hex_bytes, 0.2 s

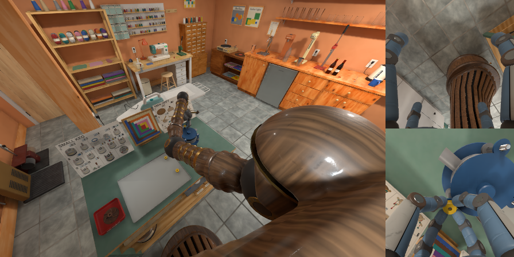R -68 782 789, 0 100 0, -69 0 -73, 21, tips 0 -20 178, 21 -1 179, 0 21 178, -20 0 178. L -464 924 -400, 0 100 0, -76 0 65, 195, tips 0 110 179, 110 0 179, 0 -110 179, -110 0 179. Base. Head -36 46. Camera 1791, 0 72 70, 100 0 0

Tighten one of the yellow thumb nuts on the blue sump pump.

7FD8057FF7E37FFCCFF7F8008008007F2805800800800800800800800800800800800800800000800800800800800800800800800800800800800800800800800
